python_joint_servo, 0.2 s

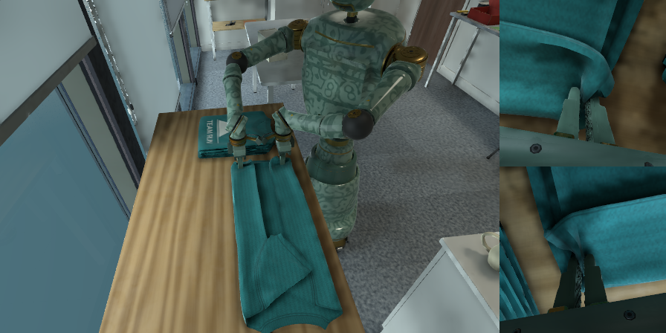R joints 89 18 -110 71 -112 77 -112, 545 -114 819, 0 0 -100, 57 82 0, 6. L joints 83 9 -106 94 100 -88 79, 400 -9 819, 0 1 -100, -59 -81 -1, 9. Torso joints 322. Base. Camera 1076 595 1617, -47 -57 -68, -75 66 -4
right.servo_j([1.555, 0.310, -1.926, 1.235, -1.959, 1.352, -1.960])
right.gripper.move(0.006)
left.servo_j([1.455, 0.154, -1.847, 1.638, 1.747, -1.540, 1.384])
left.gripper.move(0.009)
torso.move(0.322)
base.move(0.000, 0.000, 0.000)

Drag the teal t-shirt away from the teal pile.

right.servo_j([1.584, 0.331, -1.925, 1.274, -1.955, 1.371, -1.956])
right.gripper.move(0.001)
left.servo_j([1.484, 0.151, -1.840, 1.659, 1.779, -1.558, 1.406])
left.gripper.move(0.007)
